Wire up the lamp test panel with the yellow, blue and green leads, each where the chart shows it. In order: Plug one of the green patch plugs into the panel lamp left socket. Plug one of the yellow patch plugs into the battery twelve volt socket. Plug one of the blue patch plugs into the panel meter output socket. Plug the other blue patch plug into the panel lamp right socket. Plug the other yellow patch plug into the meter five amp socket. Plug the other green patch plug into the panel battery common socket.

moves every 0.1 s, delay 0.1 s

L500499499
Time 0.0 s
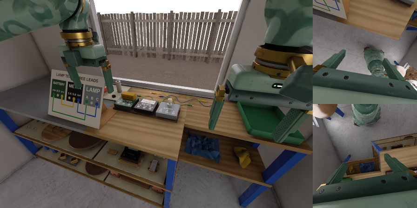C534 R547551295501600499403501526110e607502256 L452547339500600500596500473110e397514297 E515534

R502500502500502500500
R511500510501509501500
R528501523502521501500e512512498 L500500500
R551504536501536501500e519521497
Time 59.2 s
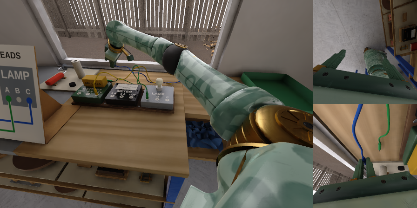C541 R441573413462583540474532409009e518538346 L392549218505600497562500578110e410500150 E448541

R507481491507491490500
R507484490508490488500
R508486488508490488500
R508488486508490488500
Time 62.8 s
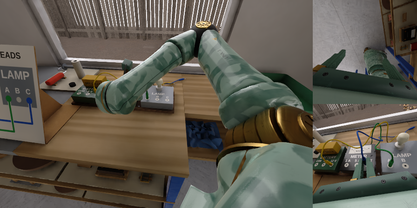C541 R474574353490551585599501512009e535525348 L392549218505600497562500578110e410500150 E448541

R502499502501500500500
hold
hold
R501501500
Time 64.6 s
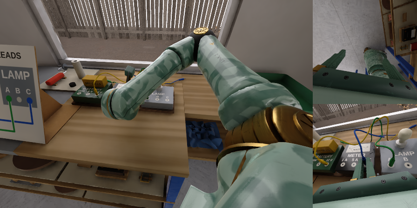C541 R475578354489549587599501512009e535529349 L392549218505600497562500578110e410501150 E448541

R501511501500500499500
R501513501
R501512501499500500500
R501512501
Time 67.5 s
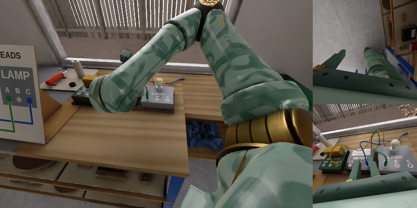C541 R476564348490547588599500512023e532512344 L392549218505600497562500578110e410500150 E448541

R500499499
R501495499e501492497 L501495499e500497500
R502488499501500501500e502481493 L501488499e502492499
R502481499e503472490 L502481498e503486499
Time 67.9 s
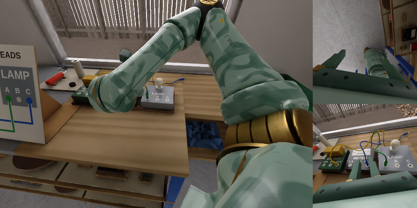C541 R476564348490547588599500511023e533509343 L391549218505600497562500579110e410500150 E448541

R501476499e505469489 L502477498500500501500e504481499
R501472499e506467488 L501472499e506476500
R501475499e506472490 L501475499e505477501
R501479499e504476492 L501479500e504479501
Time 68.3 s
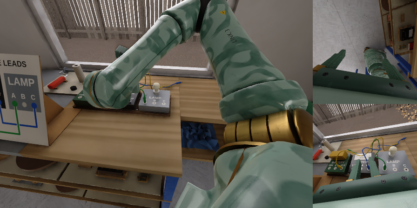C541 R472562350490546588599501511023e531506342 L388547221504600497562500579110e408501153 E448541

R500479499e504477493 L500479500e504480501
R500479500e504478493 L500480500e504480501
R501480500e504479494 L500480500e504480501
R501481500e503479494 L500480500e504481500
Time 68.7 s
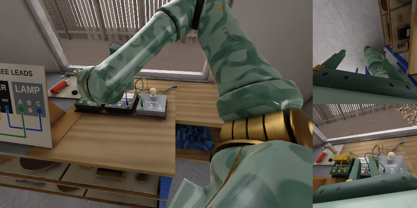C541 R468562354490546588599501511023e529505342 L384547224504600497562500579110e406501157 E448541

R500480500e504478494 L500479499e504481500
R500480499e503479494 L500481499e504481501
R500481499e503480494 L500482500e503482502
R500482500e502481495 L500483501e502483502
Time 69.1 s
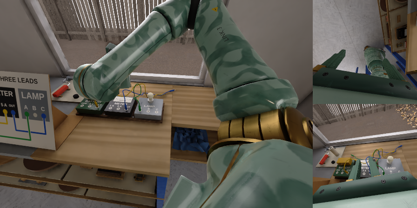C541 R465563356490546588599501511023e526505342 L381548227504600497562500578110e404501160 E448541

R500482501e502480495 L500482501e502482502
R500485500e501480495 L500484500e502483501
R500490500e499484495 L500490500500500500500e500488501
R499497500500499499500e499492497 L499496500e498496501
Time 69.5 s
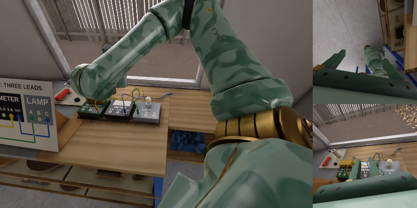C541 R461565359490546588599501511023e523505342 L377549230504600497562500578110e401503164 E448541

L499500500
hold
L501498500500500500500
hold
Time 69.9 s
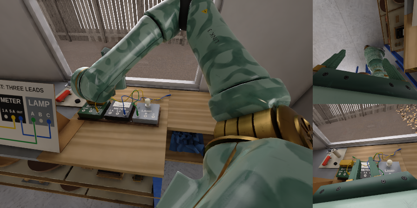C541 R460567360490547588599500512023e522506342 L376551230505600496562500578110e400504165 E448541

hold
R502499500499501501500
R504499500498503502500e503504503
R506499501498506504500e504507505
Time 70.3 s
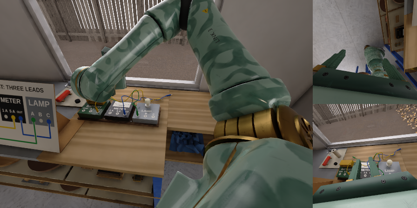C541 R460566360490547588599500511023e522506342 L376551230505600496562500578110e400504165 E448541

R508501502496508505500e504504503
R509502502495511507500e504499501
R510501503494513509500
R510502504493513510500
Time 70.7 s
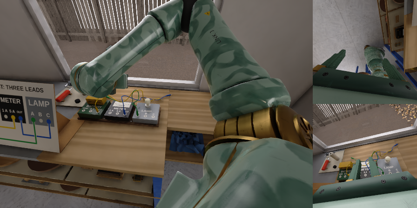C541 R463567361496551586600509499023e524507343 L376551230505600496562500578110e400504165 E448541

R510503504493513511500e510505505
R510503505493512512500e514510508
R510503506494512512500e516510508
R511503507494511513500e518508506
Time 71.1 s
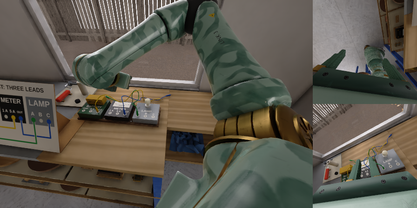C541 R468568363503560580595523478023e528509345 L376551230505600496562500578110e400504165 E448541

R511504508494511514500
R512504508495510514500
R512504509496510514500
R512504510497509515500
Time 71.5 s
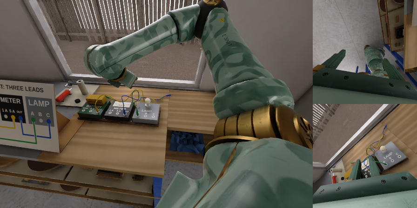C541 R472570366503568574583539461023e537512348 L376551230505600496562500578110e400504165 E448541

R512504510497509515500
R513504511498509515500
R512504512499509515500
R513504513500509516500
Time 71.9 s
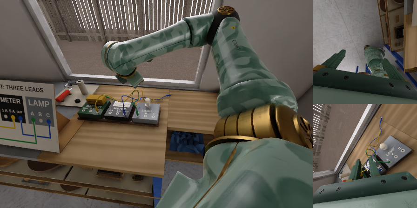C541 R478572371497571570563556446023e550520350 L376551230505600496562500578110e400504165 E448541

R514504513501509516500
R514504513502509515500
R514505514502509515500
R514505515503509515500e522521498
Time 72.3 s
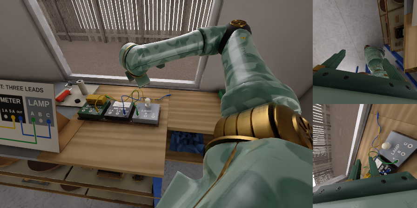C541 R483574376490569572543568441023e559525350 L376551230505600496562500578110e400504165 E448541

R514505514504509515500e521520497
R514505514504510514500e518515497
R514505515504511513503
R514504515505511513500
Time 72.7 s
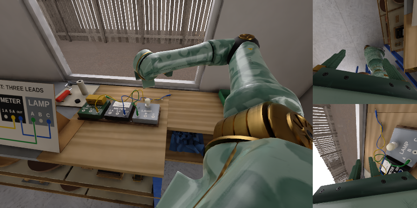C541 R489577383486563577518578440023e568533349 L376551230505600496562500578110e400504165 E448541

R515505514505511513500
R515505514505511512500
R515505514506512512500
R514506514506513512500
